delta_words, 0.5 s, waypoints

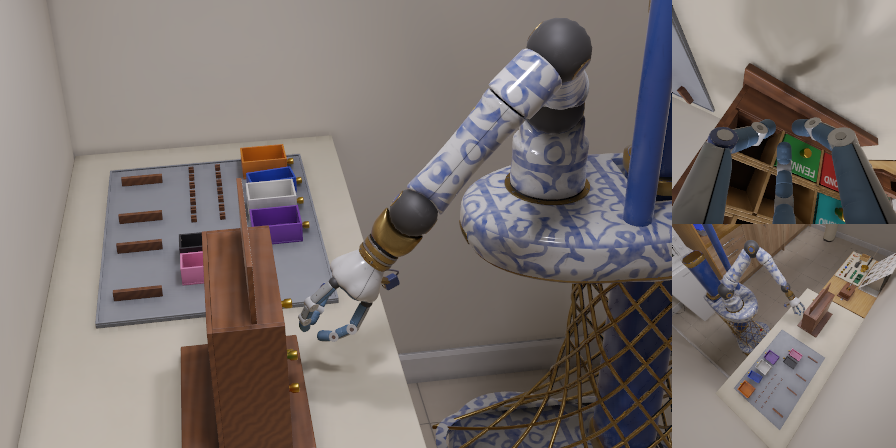R -60 974 1355, -63 77 -9, 14 0 -99, 23, tips 0 -20 147, 17 9 147, -17 10 147. Base. Camera 1871, -1 50 86, 100 3 0

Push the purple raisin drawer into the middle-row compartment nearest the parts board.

R left 28 down 4 away 202 tipaway 1 tipright 9 close 1t500500500i499500500m500500500 B500500500
